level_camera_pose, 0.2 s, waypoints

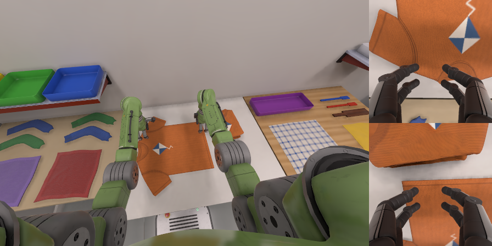R 107 719 474, 0 100 0, 14 0 -99, 46, tips 18 -31 147, 18 31 147, -18 31 147, -18 -31 147. L -247 719 425, 0 100 0, 14 0 -99, 46, tips 18 31 147, 18 -31 147, -18 -31 147, -18 31 146. Base. Head -8 55. Camera 1605, 0 82 57, 100 0 0
R527680369500600500514500401046t500500500i500500500m500500500r500500500 L438680356500600500514500401046t500500500i500500500m500500500r500500500 B500500500 E500500

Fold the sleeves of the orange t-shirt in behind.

R527682369500600500514500401046 L438682356500600500514500401046
